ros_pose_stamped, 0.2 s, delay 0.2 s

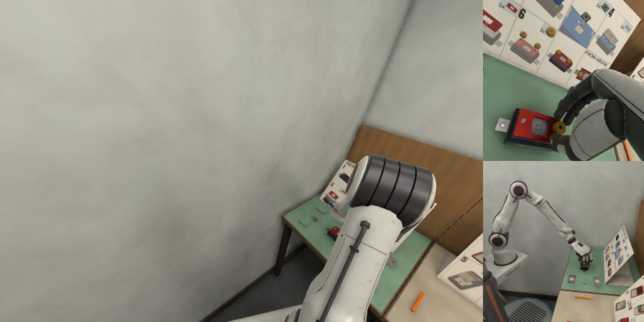R 409 -466 65, -1 -3 -100, 9 -100 3, 25, tips 21 43 176, 33 89 178, 9 89 178, -14 57 94, -31 56 84. Base. Camera 28 140 840, 82 -14 -56, -17 -99 0
pose: {position: {x: 0.4093, y: -0.4662, z: 0.0647}, orientation: {x: 0.999, y: 0.043, z: -0.005, w: 0.016}}
gripper: {position: 0.0253}
thumb: {thumb_x: 0.0210, thumb_y: 0.0426, thumb_z: 0.1761}
index: {index_x: 0.0333, index_y: 0.0890, index_z: 0.1779}
middle: {middle_x: 0.0090, middle_y: 0.0893, middle_z: 0.1781}
ring: {ring_x: -0.0138, ring_y: 0.0571, ring_z: 0.0937}
little: {little_x: -0.0305, little_y: 0.0560, little_z: 0.0841}
base: {forward: 0.0000, left: 0.0000, turn_left: 0.000}

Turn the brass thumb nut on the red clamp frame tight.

pose: {position: {x: 0.4081, y: -0.4645, z: 0.0641}, orientation: {x: 0.995, y: 0.099, z: 0.002, w: 0.016}}
gripper: {position: 0.0223}
thumb: {thumb_x: 0.0210, thumb_y: 0.0417, thumb_z: 0.1761}
index: {index_x: 0.0333, index_y: 0.0812, index_z: 0.1779}
middle: {middle_x: 0.0090, middle_y: 0.0873, middle_z: 0.1777}
little: {little_x: -0.0298, little_y: 0.0552, little_z: 0.0846}
base: {forward: 0.0001, left: 0.0001, turn_left: 0.000}
